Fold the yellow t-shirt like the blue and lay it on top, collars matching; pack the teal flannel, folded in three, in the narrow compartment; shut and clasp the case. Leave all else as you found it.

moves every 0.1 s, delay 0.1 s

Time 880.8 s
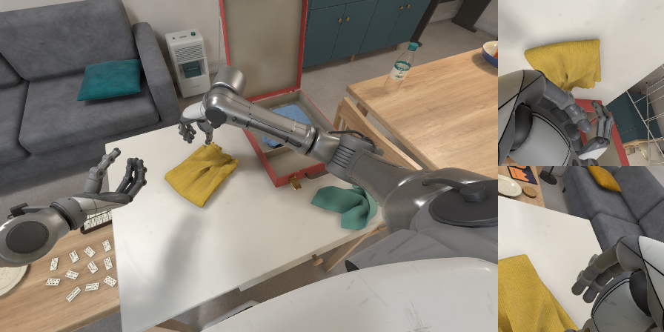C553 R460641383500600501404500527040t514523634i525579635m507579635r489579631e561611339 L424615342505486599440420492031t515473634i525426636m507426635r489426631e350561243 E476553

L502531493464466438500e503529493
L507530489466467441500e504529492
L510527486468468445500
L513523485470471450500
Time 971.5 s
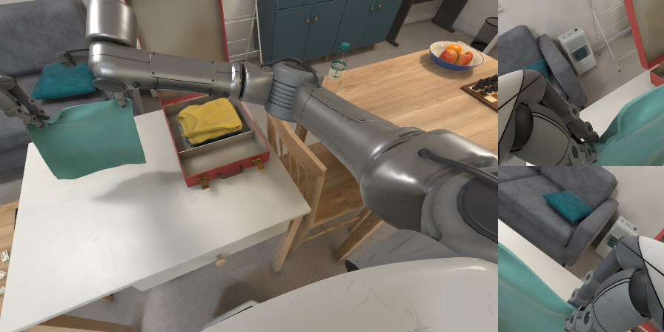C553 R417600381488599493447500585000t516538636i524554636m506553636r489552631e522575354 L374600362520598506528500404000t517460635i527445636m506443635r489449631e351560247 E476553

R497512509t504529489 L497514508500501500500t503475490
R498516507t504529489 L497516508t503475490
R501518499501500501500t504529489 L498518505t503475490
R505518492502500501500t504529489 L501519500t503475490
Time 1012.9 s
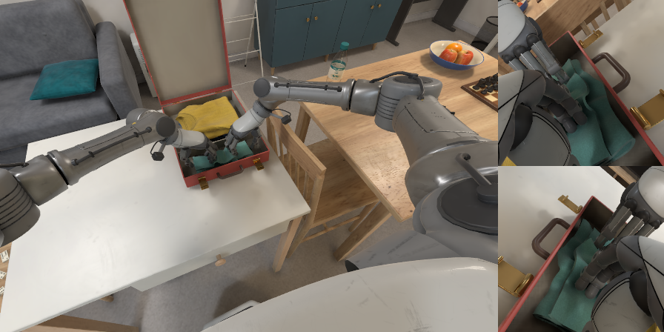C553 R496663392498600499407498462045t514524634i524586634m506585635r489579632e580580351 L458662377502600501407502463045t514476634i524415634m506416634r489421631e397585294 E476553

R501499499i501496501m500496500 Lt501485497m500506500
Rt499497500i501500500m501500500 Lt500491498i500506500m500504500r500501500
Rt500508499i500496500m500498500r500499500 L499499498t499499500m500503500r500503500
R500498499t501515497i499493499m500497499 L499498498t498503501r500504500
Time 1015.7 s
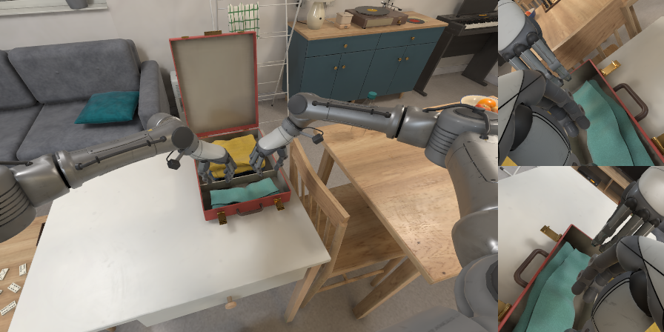C542 R522644388498600500402498478040t514523634i525579635m507578635r489579632e604571334 L482643379502600500402502479040t514477634i525421635m506421635r489421632e401576309 E485542

hold
hold
hold
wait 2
R499498498
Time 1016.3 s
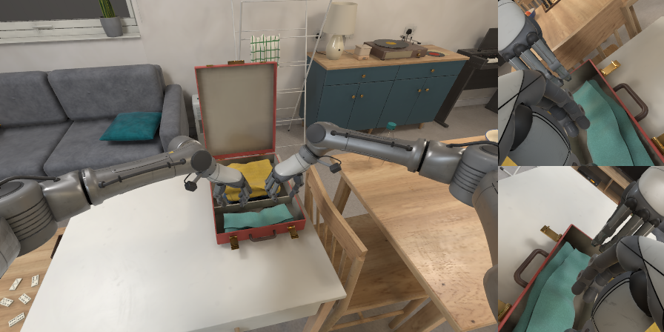C540 R527644387498600500402498481040t514523634i525579635m507578635r489579632e607572330 L487644379502600500402502482040t514477634i525421635m506421635r489421632e404577312 E487540

R499496498
R499493499e497495502 Le505498501
R499491499e496492502 L499500498e506496500
R500488499e496490502 Le506496500
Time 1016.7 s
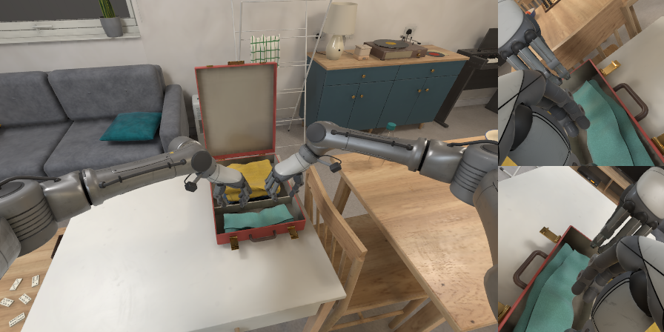C540 R527644387498600500402498481040t514523634i525579635m507578635r489579632e607572330 L486646379502600500402502482040t514477634i525421635m506421635r489421632e404578312 E487540

R500487498e497489502 Le507496500
R499484499e497486502 Le508495500
R499481499e496484502 Le509493500
R499480498e497483502 Le509493499
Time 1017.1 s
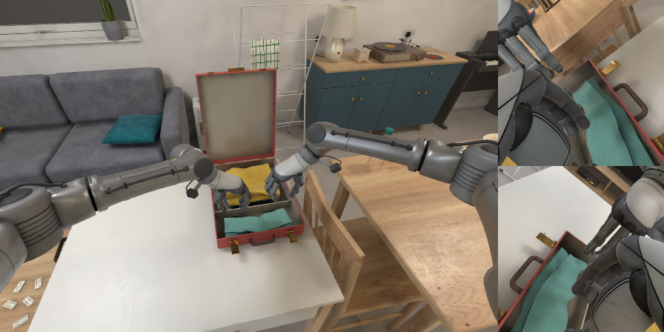C540 R527644387498600500402498481040t514523634i525579635m507578635r489579632e607572330 L487652379502600500402502482040t514477634i525421635m506421635r489421632e406581311 E487540

R499478498e497482502 Le510492499
R499477498e497480502 Le511492499
R499476499e496479502 Le512491499
R500476499e496479502 Le512491498
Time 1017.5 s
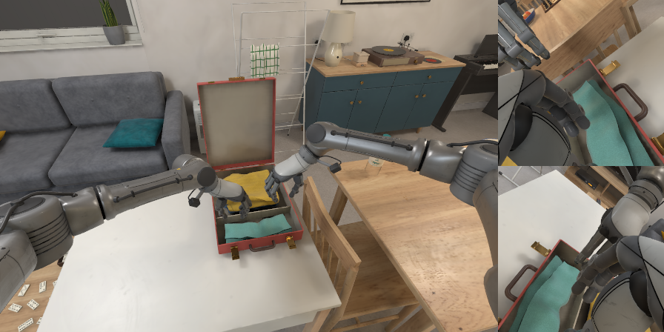C540 R527644387498600500402498481040t514523634i525579635m507578635r489579632e607572330 L486661379502600500402502482040t514477634i525421635m506421635r489421632e409586311 E487540

R500476499e496479502 Le513491498
R499477498e497479502 Le513491498
R499477498e496480502 Le513491499
R499478498e496481502 Le514491499
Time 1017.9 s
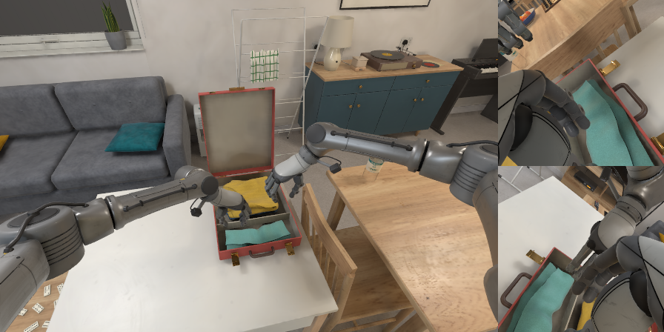C540 R527644387498600500402498481040t514523634i525579635m507578635r489579632e607572330 L487671379502600500402502482040t514477634i525421635m506421635r489421632e412592309 E487540

R499479499e496483502 L499498499e514491499
R499481499e496485502 Le513492499
R499483499e496487502 Le512493499
R499486498e497488502 Le511494499
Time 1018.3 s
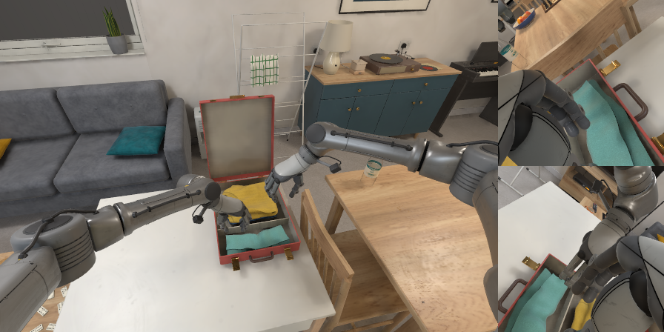C540 R527644387498600500402498481040t514523634i525579635m507578635r489579632e607572330 L486678379502600500402502482040t514477634i525421635m506421635r489421632e416595309 E487540

R499488498e497491502 Le511495499
R500491498e497495501 L499498498
R500493499e496497502
hold
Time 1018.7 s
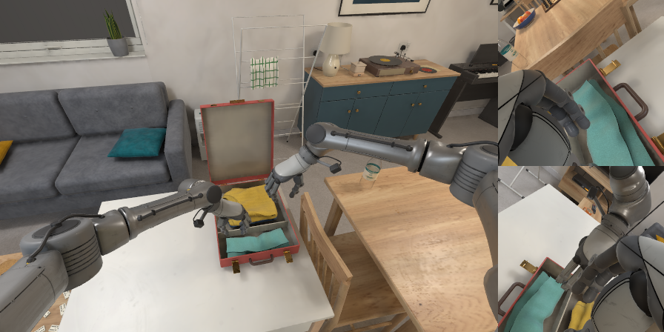C540 R527645387498600500402498481040t514523634i525579635m507578635r489579632e607572330 L486682379502600500402502482040t514477634i525421635m506421635r489421632e418597308 E487540

hold
hold
L500498498
R499498498 L500498496 B502500500
L500498494 B504500500
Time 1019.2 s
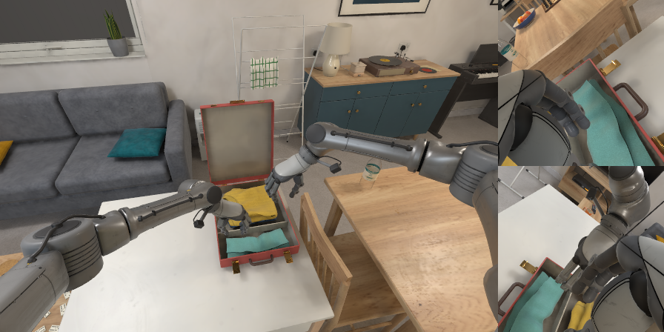C540 R527644387498600500402498481040t514523634i525579635m507578635r489579632e607572330 L486682379502600500402502482040t514477634i525421635m506421635r489421632e418597308 E487540

L500498493 B505500500
L500499492 B507500500
L501499490 B509500500
L502499488 B511500500
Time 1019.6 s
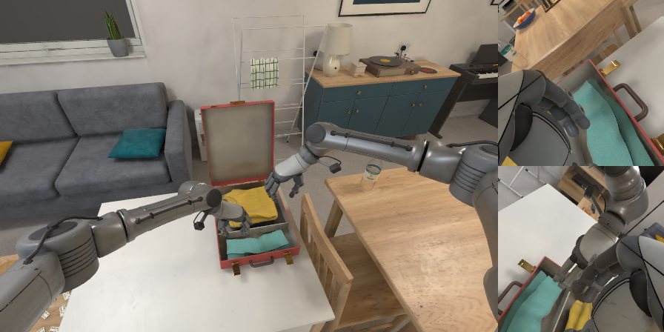C540 R527644387498600500402498481040t514523634i525579635m507578635r489579632e607572331 L487681377502600500402502482040t514477634i525421635m506421635r489421632e415598308 E487540

L503499487 B512500500
L502498485 B513500500
L502499484 B514500500
L503499483 B515500500
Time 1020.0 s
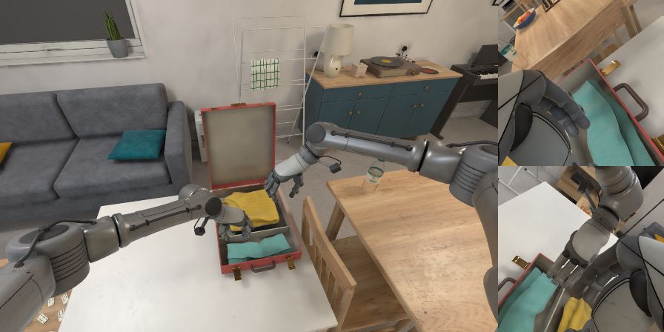C540 R527644387498600500402498481040t514523634i525579635m507578635r489579632e607572331 L488681372501600500402501482040t514477634i525421635m506421635r489421632e411598306 E487540

L503499483 B516500500
L503499482 B517500500
L503499482 B517500500
L503498482 B517500500
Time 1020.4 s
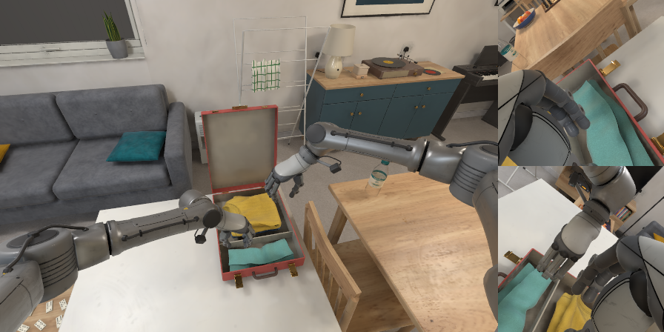C540 R527644387498600500402498481040t514523634i525579635m507578635r489579632e607572331 L490682365501600500402501482040t514477634i525421635m506421635r489421632e407599304 E487540

L503499481 B517500500
L503499481e494501497 B518500500
L503499482 B517500500
L503498484 B516500500
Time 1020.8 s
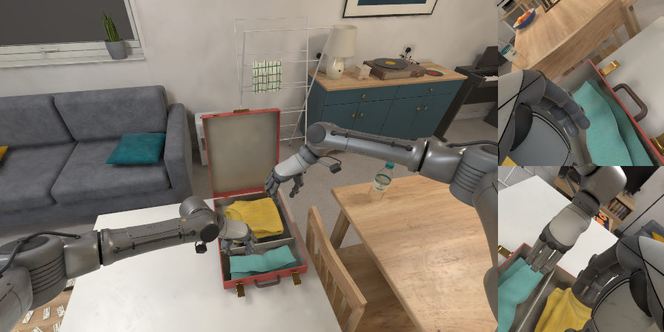C540 R527644387498600500402498481040t514523634i525579635m507578635r489579632e607572331 L491681358501600500402501482040t514477634i525421635m506421635r489421632e403600302 E487540

L503499483 B515500500
L503499484 B514500500
L502499485 B513500500
L502499487 B512500500
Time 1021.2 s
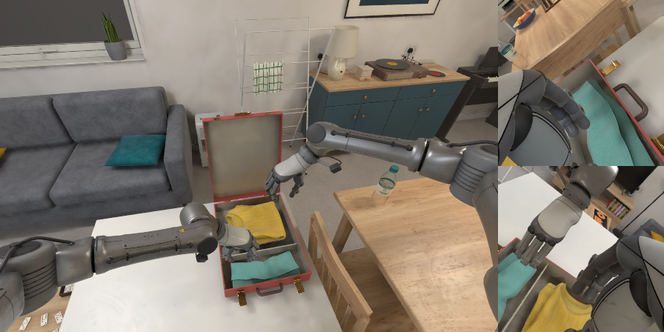C540 R527644387498600500402498481040t514523634i525579635m507578635r489579632e607572330 L493681352502600500402502482040t514477634i525421635m506421635r489421632e401601299 E487540

L502499489 B510500500
L502499491 B508500500
L501499492 B507500500
L500499493 B505500500
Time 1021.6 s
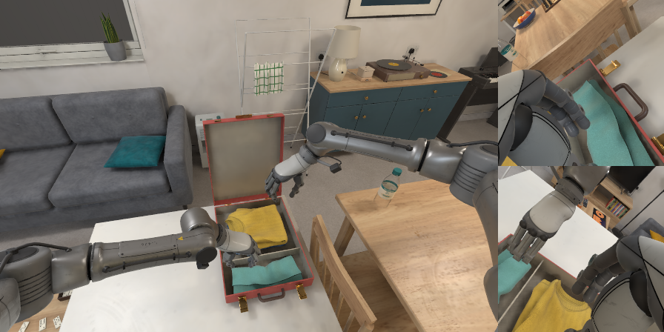C540 R527644387498600500402498481040t514523634i525579635m507578635r489579632e607572330 L493681348502600500402502482040t514477634i525421635m506421635r489421632e400603298 E487540

L500499495 B503500500
hold
hold
hold
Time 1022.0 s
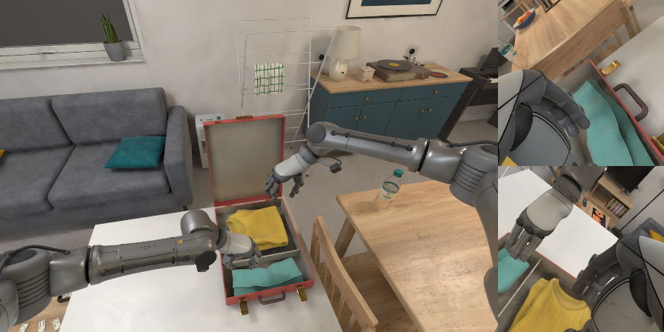C540 R527644387498600500402498481040t514523634i525579635m507578635r489579632e607572330 L494681347502600500402502482040t514477634i525421635m506421635r489421632e400603297 E487540

R499495499500501500500t500503500i500497500m500497500r500496500 L499498498t499504500i500496500m500496500r500496500
R498490500500503500500t501504500i500495500m500495500r500495500 L498497497500498499500t499507500i500492500m500493500r500492500
R497482501500505501500 L496495496501497498500t498510500i500490500m500490500r500490500
R495474502500508501500t500503500i500499500m499500500 L494494494501496498500t498511500i500489500m500489500r500489500
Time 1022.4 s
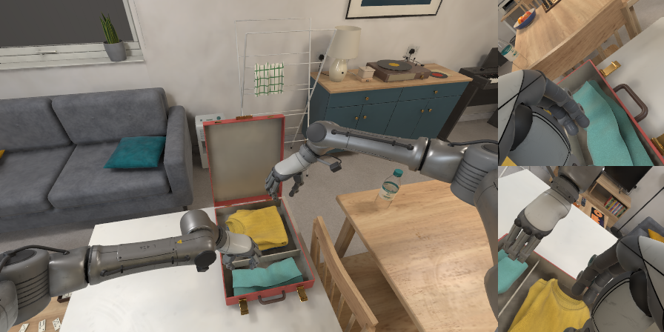C540 R527642387498600500401498484033t515526634i525575635m507575635r489575632e608570330 L493681347502600500402502480050t513482634i525416635m506416636r489415632e398604296 E487540

R493465504500512501500t500499500i500499500m500499500 L492492492502494497500t498511500i500489500m500489500r500489500
R492459507501514501500m500500501 L491492490502492496500t498511500i500489500m500489500r500489500
R491456510501515502500t500505499i499496499m500498499e503479501 L490491489502491496500t498511500i500490500m500489500r500490500
R490457511500516502500t500500501i500499500m500499500e501479502 L490491488502491496500t498511500i500490500m500489500r500490500
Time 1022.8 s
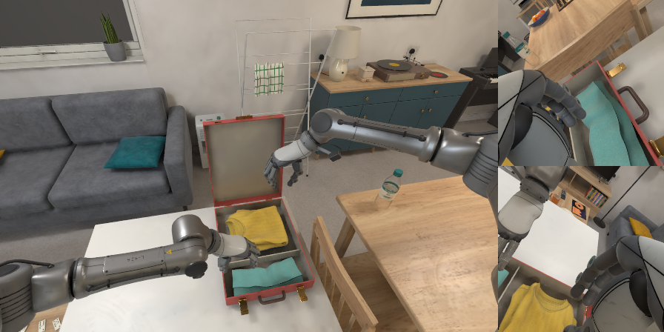C540 R525628390496600501400496501032t515526634i525574635m506574636r489574632e611562329 L490678345507600503405507471078t511496634i525401635m506402636r489401632e392608288 E487540

R489459513500517502500t500500501e499479503 L490492488502491496500t498510500i500493501m500489500r500489500
R488461514501517502500t500505499i500497500m500498500 L491494488502492495500t499508499i500494501m500491500r500491499
R487463516501516503500t500501500i500501500m500501500 L491495488502492495500i500494499
R487466516500516502500t500499500m500501500 L491496486502491496500i500496499
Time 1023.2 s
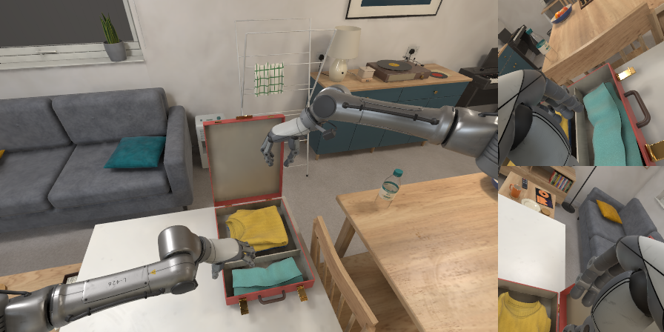C540 R520611396494600502403494524025t515530634i525571635m506572635r489574632e611554330 L487674340512599507409514460103t509509633i525391636m506388636r489388631e386614277 E487540

R488470516500516501500 L491497486502491496500r500499500
R488473516501517501500 L492497487502492496500
R487477516501517501500 L493498487502493496500
R488479516501517500500 L493499486502493497500
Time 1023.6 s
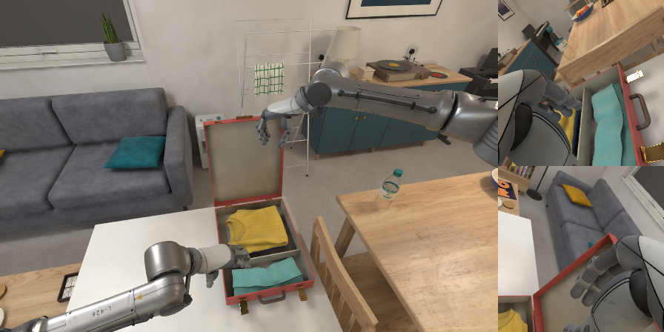C540 R516599404492600503412492547030t515528634i525573635m506574635r489574632e607550333 L484673336517598511416520450104t509510633i525388635m506387636r489387631e384622264 E487540

R488481517500516499500 L493499487502492497500
R488482518500516499500 L493499487502492496500
R488485518501517499500 L493500486503492496500
R488486518501517500500 L493501485504492496500
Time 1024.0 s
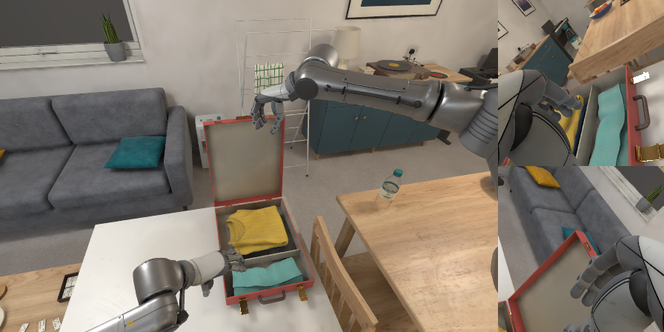C540 R511592412494600504425493566030t515528634i525573635m506574635r489574632e600547337 L481673331521597516423526441104t509510633i525387635m506387636r489387631e384628251 E487540

R488488517501517500500 L494502484505492496500
R488489518500516499500e476496511 L494502484506492497500
R488492519500516499500e473497512 L494503485506492497500
R488493520500516499500e471499512 L494504484506492496500
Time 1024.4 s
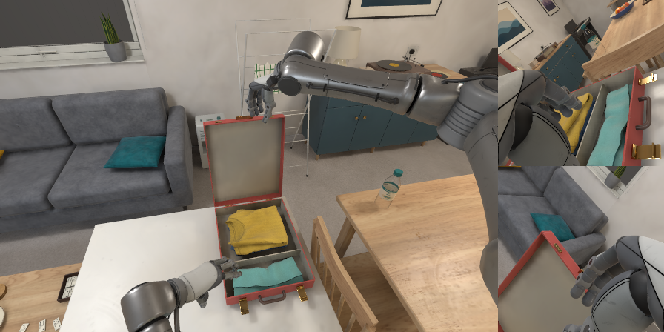C540 R506587420496600505443493582030t515528634i525573635m506574635r489574632e591545342 L479673325523594525432534435104t509510633i525387635m506387636r489387631e388635233 E487540

R486496524500515499500e465498513 L494506481506490495500
R485499528499513499500e458500514 L493509477507488494500
R484501531499512498500e453502513 L492510474508487494500
R485505531499511498500e451503511 L492511472509487494500
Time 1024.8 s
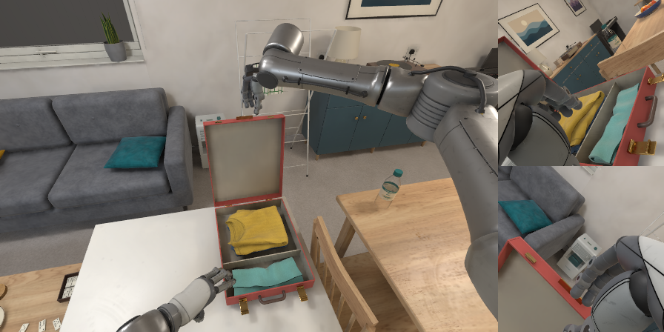C540 R501586429497600504459495591030t515528634i525573635m506574635r489574632e581545345 L477676319526590534443543430104t509510633i525387635m506387636r489387631e396640216 E487540

R486509530499511499500 L493513471509487494500
R488513528499510499500 L493514472508487495500
R490514524499509499500 L494513476507489496500
R493515519499507499500 L496511480506491496500
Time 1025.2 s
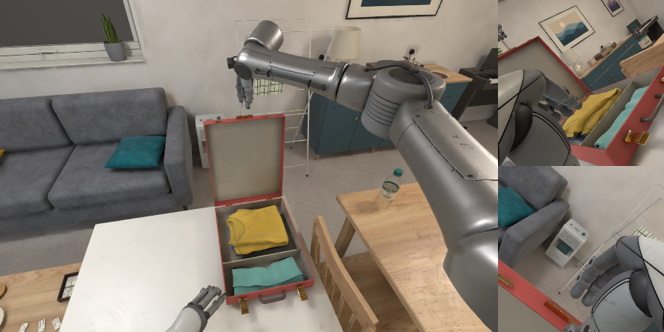C540 R495590444499600501475499597030t515528634i525574635m506574635r489574632e557547350 L473680308525583551462556427104t509510633i525387635m506387636r489387631e421640183 E487540

R496511512500505499500 L498508486504493497500
R498507507501503499500 L499505491502496498500
R500503502 L500502496501498500500
L500501498
